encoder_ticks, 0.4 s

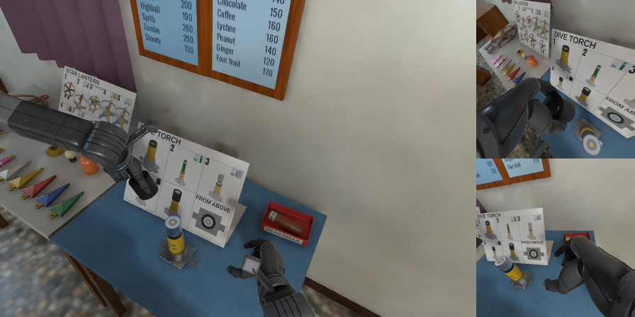R joints 35 64 -20 132 68 -58 72, 440 -172 231, 6 71 -71, 100 -8 0, 36, tips 15 11 124, 15 82 126, 7 43 74, -10 40 66, -21 40 59. L joints 133 36 -115 114 91 -87 144, 474 156 260, 13 -31 -94, -41 -88 23, 51, tips 15 -13 124, 24 -79 125, 6 -79 125, -10 -43 56, -22 -42 51. Torso joints 221. Base. Camera 149 -278 819, 67 32 -67, 49 -87 7
2448,2778,1818,3548,2819,1385,2868,36,15,11,124,15,82,126,7,43,74,-10,40,66,-21,40,59,3560,2456,738,3349,3079,1063,3689,51,15,-13,124,24,-79,125,6,-79,125,-10,-43,56,-22,-42,51,221,0,0,2048

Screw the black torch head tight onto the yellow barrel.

2447,2781,1820,3546,2824,1387,2864,36,15,11,124,16,82,126,7,43,74,-10,40,66,-21,40,59,3518,2271,754,3180,3237,940,3807,36,16,-36,120,23,-68,124,7,-67,122,-10,-42,56,-22,-42,51,221,0,0,2048
